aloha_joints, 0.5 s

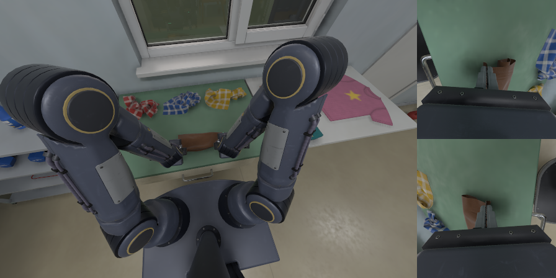R joints -36 33 -16 145 -127 28 60, 353 -135 791, 49 -4 -87, -87 6 -49, 2. L joints -46 38 -17 141 -125 23 59, 357 79 791, 49 -3 -87, 87 -6 49, 2. Torso joints 435. Base. Head -10 60. Camera 37 -12 1431, 49 -9 -87, -18 -98 0
[-0.803, 0.660, -0.303, 2.457, -2.176, 0.410, 1.023, 0.02, -0.625, 0.584, -0.277, 2.530, -2.223, 0.487, 1.044, 0.02, 0.435, 0.000, 0.000, 0.000, -0.178, 1.051]

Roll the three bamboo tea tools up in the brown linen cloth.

[-0.771, 0.678, -0.274, 2.457, -2.218, 0.440, 1.060, 0.16, -0.595, 0.604, -0.248, 2.534, -2.271, 0.521, 1.092, 0.10, 0.435, 0.000, 0.000, 0.000, -0.178, 1.051]
